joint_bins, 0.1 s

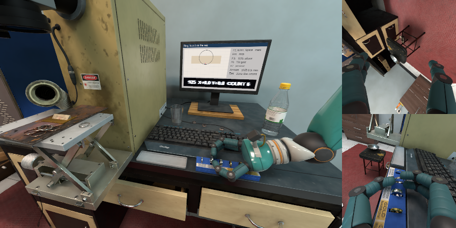R joints 52 86 -110 106 -108 -48 -117, 369 -323 781, 70 63 -34, 72 -64 29, 11, tips 0 -16 130, 12 10 129, -12 15 131. L joints -48 18 -7 98 -14 19 -10, 94 322 613, 82 -8 -57, -41 61 -68, 126, tips 0 75 145, 12 -74 147, -12 -74 147. Torso joints 468. Base. Head -34 23. Camera 184 -52 1054, 76 -52 -39, -57 -82 0

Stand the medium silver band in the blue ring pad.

128 128 128 128 128 128 128 26 128 126 128 128 130 128 128 130 128 128 128 128 128 128 128 128 255 128 128 128 128 128 128 128 128 128 128 128 128 128 128 128
